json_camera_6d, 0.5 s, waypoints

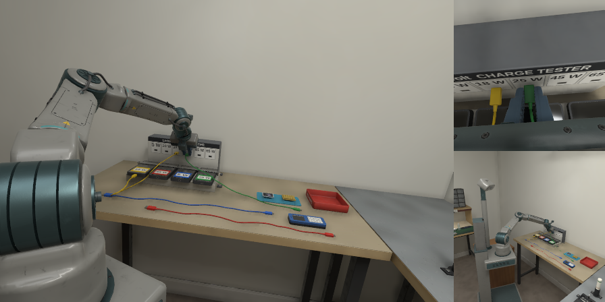R -181 7 1081, -1 57 82, 99 12 -7, 15. Base. Camera 401, 9 -96 -25
{"arm": {"position": [-0.181, 0.007, 1.081], "rotation": [0.139, -0.809, 0.570, 0.990, 0.121, -0.070], "gripper": 0.015}, "base": [0.000, 0.000, 0.000]}

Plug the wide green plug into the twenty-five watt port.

{"arm": {"position": [-0.181, 0.007, 1.080], "rotation": [0.139, -0.809, 0.571, 0.990, 0.121, -0.069], "gripper": 0.025}, "base": [0.000, 0.000, 0.000]}
